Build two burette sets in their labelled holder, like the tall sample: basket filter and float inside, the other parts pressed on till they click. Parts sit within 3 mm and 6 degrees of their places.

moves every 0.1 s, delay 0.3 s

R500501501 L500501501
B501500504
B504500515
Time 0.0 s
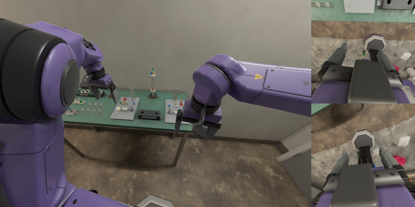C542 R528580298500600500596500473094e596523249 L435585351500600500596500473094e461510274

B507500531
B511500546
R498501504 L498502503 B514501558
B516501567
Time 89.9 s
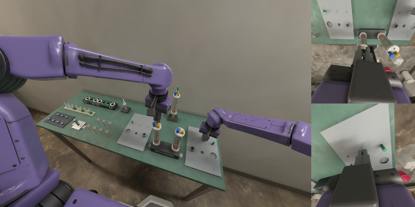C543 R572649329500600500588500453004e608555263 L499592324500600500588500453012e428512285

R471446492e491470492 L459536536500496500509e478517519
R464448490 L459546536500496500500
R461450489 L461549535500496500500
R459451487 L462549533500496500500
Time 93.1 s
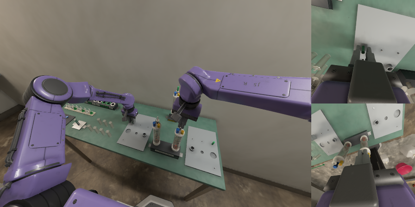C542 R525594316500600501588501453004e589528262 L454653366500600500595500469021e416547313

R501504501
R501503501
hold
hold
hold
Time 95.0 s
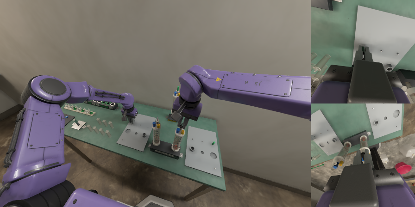C543 R525591315500600500588500453012e588526259 L454651365501600500595499469009e414544311

R546533506500498500509 L517448464e491465471
R546542506 L520451459e494466470
R544545506 L521452456e495468469
R543546505500499500500 L524453455e498470470
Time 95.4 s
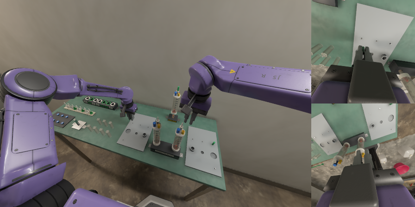C542 R535589317500600500589500455012e595528256 L457635360501600501595499469009e411534304

R543546505500498500500 L527453456e502472471
R543546506 L531453460e507474473
R544546506500498499500 L535453464e512476475
R544546506500498499500 L538453468e516478479
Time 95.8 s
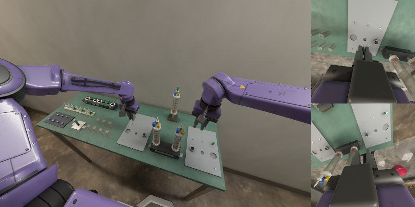C543 R550604318500600500590500456021e604535254 L464619346501600501595500469009e410524293

R543546506 L541453471e520480482
R543545506501498500500 L544454475e525482485
R543546505 L546455477e527485489
R543546506500498500500 L547457480e524491497
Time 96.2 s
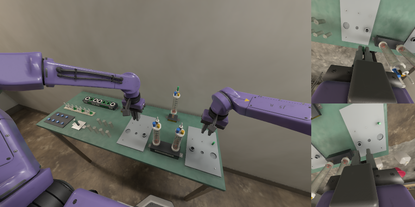C543 R563617320500600500591500458021e608541253 L473604335500600501595500469009e412517287

R539546505 L544463482e522494500
R531542504 L536476486e520496502
R521536503 L526489490e517497501
R512523502 L515497494e511499501
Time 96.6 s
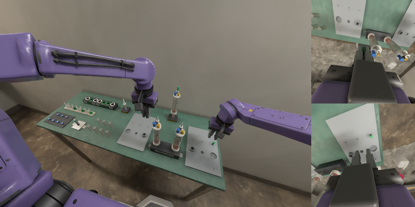C542 R579634322499600500592500460021e614550252 L490587326500600500595500469009e422512283

R505512501501499500500
hold
hold
hold
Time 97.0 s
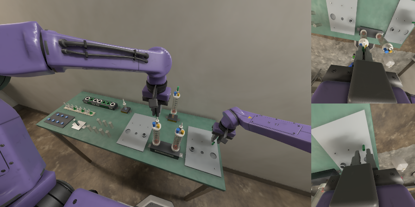C543 R586645323500600499592500460021e615554253 L498583323500600500595500469009e426511282

hold
R500504500 L500503500
R500508500 L499505500
R499513500 L499508500
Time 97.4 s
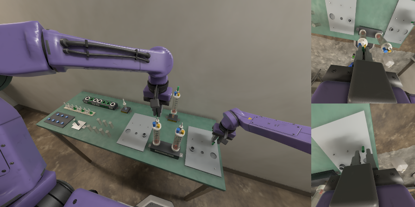C543 R586645323500600500592500461021e615554253 L499582323501600500595499469009e427511283

R499515500 L499511500
R499517500 L500517500
R500517500 L500522500
R501513500 L500525500
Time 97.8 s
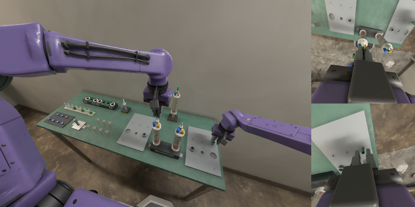C543 R586648323500600500592500461021e615556254 L499584323500600500595499469009e427511283

L500524500
L500518500
L499516499500500501500
R499501501
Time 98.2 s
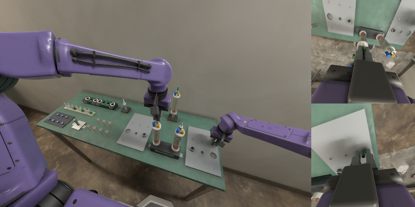C543 R586653323500600500592500461021e615558255 L499590323501600500595499469009e427512285

L498513502
L498507501
L498502500
L499501500
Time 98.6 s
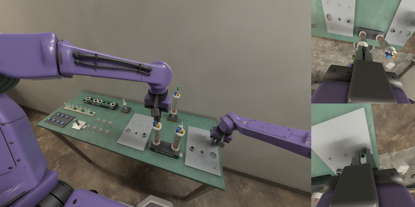C542 R586653323500600500592501461021e615558256 L499591323501600501595500469009e428512285

hold
hold
hold
hold
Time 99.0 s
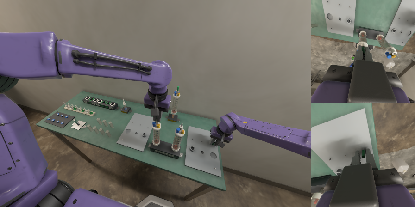C543 R586653323500600500592500461021e615558255 L499591323500600500595500469009e428512284

R500501500500500499479 L499501500500500500510
L499501500500500500508
Le497502503
hold
hold
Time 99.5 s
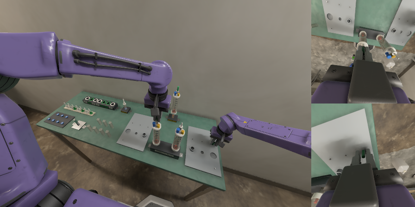C543 R586653323500600500592500461009e615558255 L499591323500600500595500469019e428512284

hold
R500495500 L501495500
R500484500 L500484500
R496468498 L498474497e492498494
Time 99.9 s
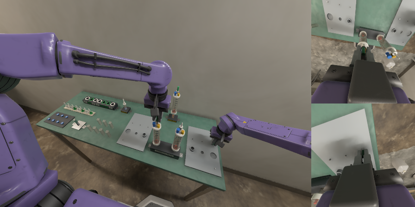C543 R586653323500600500592500461009e615557255 L498591323500600500595500469017e427512285

R489455493 L492468491e482501496
R479448487500499500500 L484474484e470507500
R470446482 L475488478e460513503
R463449478499498500500 L468503477e454520506
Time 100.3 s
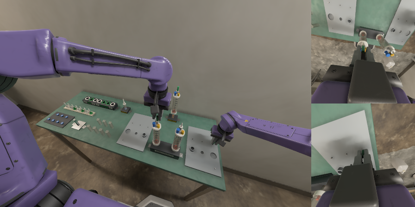C543 R585646322500600500592500461009e615553252 L498586322500600500595500469017e425512283

R458451476499498500500 L464514481e452527509
R456453476499498500500 L462519492e454533513
R454453479499498500500 L463521506e460533512
R453453482499498500500 L465522517e468529509
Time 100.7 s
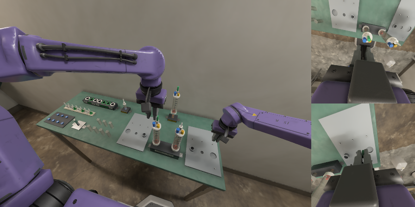C542 R576629317500600501593500462009e614545247 L490582316500600501595500469017e411517285

R452453487 L469525523e476524507
R451453492500498501500 L475529521e482521507
R450453497500498501500 L483532515
R450454502500498501500 L490528508
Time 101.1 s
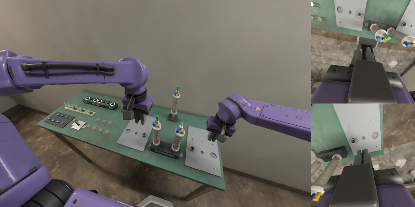C543 R561613310501600500593499464009e610537247 L478588318500600500595500469017e399527289

R450454506500498500500
R450456508500498500500 L499508501
R451459509500498500500
R457468509 L500501500
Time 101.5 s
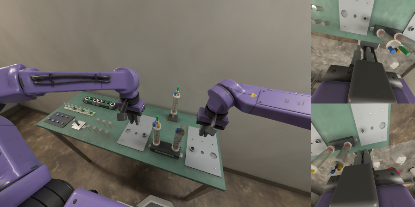C543 R544597310500600500594500466009e601529251 L473598323500600500595500469017e396532291

R466481508500499501500
R477493505
hold
hold
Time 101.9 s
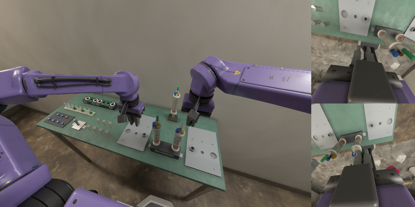C543 R529584313501600500595499468009e589524257 L472599323500600500595500469017e396532291

hold
hold
hold
R500502500
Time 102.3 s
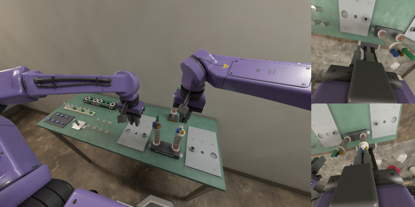C543 R524583314500600500595500469009e587524258 L472599323500600500595500469017e395532291

R500504500
R501508500e499499500
R501512500
R500517500
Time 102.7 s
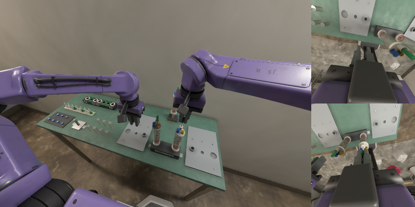C543 R524583314500600500595500469009e587524258 L472599323500600500595500469017e396532291

R500522500
R500525500
R500525500
R500518500
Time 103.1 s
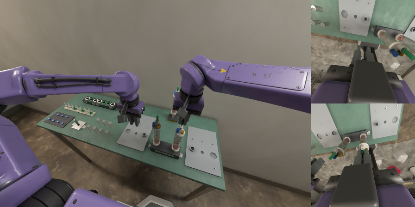C543 R525587314500600500595500469009e587525258 L472599323500600500595500469017e395532291

R501516499
hold
hold
R502508501
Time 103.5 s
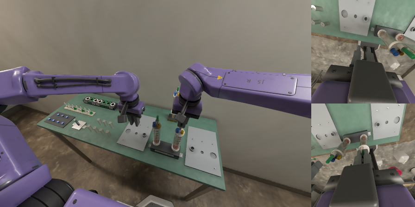C542 R524591315500600501595501468009e588527261 L472599323500600501595500469017e396533292

R501503500
R501501500
hold
hold
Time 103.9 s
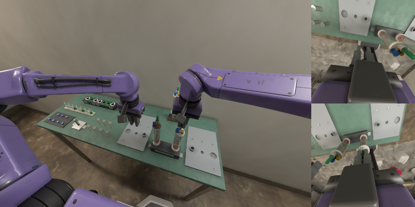C542 R525591314500600501595500468009e588527260 L472599323500600500595500469017e396532291

hold
hold
R500501500500499500510
R500501500500499500508
hold
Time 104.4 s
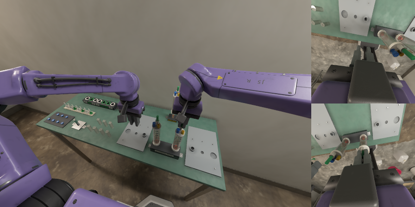C543 R525591314500600500595500468009e588526260 L472599323500600500595500469017e396532291

hold
hold
hold
R500492500
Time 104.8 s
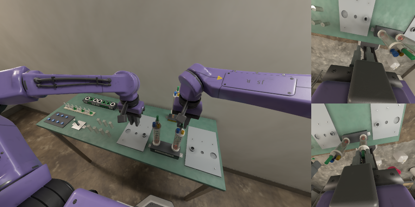C543 R525591314500600500595500469017e588526260 L472599323500600500595500469017e396532291

R500475499
R502467489
R506472472
R514489458
R524507454
R537521464
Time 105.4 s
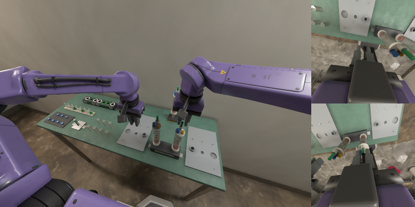C543 R525584312500600500595500469017e589524256 L472599323500600500595500469017e396532291

R548529480
R548534494
R539540501
R525537502
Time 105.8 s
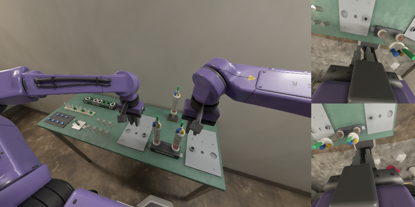C542 R533585299500600501595500469017e601526246 L472599323500600500595500469017e396532291

R512525501
hold
hold
hold
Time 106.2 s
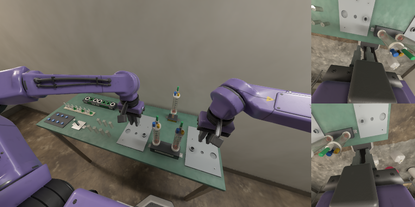C543 R545597299499600500595501469017e608532243 L472599323500600500595500469017e395532291

hold
R509498489e505498487 L487498496
R517494478500500500540e513501474 L474494491500500500540
R523491469500500500540 L463491487500500500540e463527481
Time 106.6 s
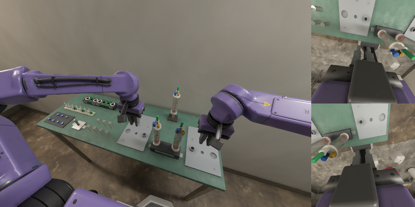C543 R546599299500600500595500469017e608532244 L472599323500600500595500469017e396532291

R525490465500500500540 L460490484500500500540e461538483
R526490464500500500537 L459491485499500500537e462547485
R525492467 L461492487e467546485
R517495477 L472495492e478534489
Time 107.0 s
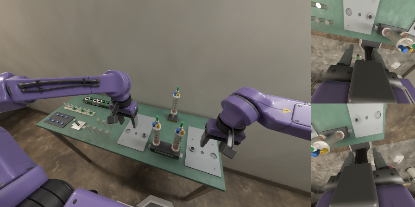C542 R552596291500600501595500469069e613534233 L462596320501600501595500469071e385539286

R509498488 L485498495500500501500
hold
hold
hold
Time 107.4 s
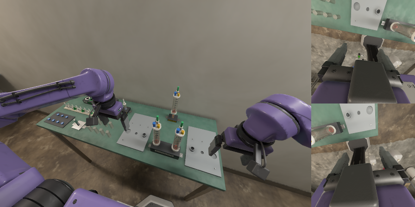C542 R558594282499600501595501469094e619538223 L452594316501600500595499469094e376552282

hold
R500500499
hold
hold
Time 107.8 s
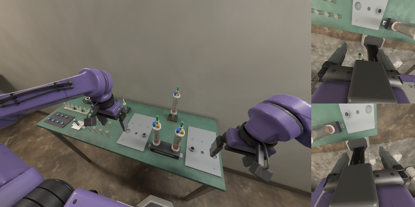C543 R558594281500600500595500469094e618538222 L452594316500600500595500469094e376552282

hold
hold
hold
R500501500
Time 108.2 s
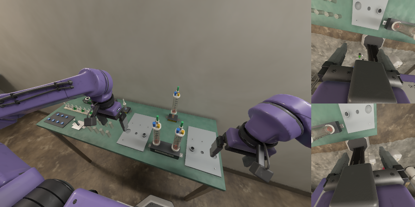C543 R558594281500600500595500469094e619538223 L452594316500600500595500469094e376552282

hold
hold
hold
hold
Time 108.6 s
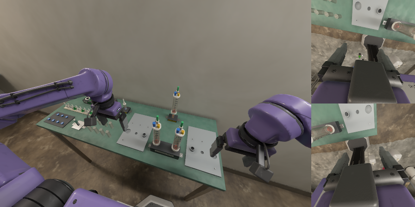C543 R558594281500600500595500469094e619538223 L452594316500600500595500469094e376552282

hold
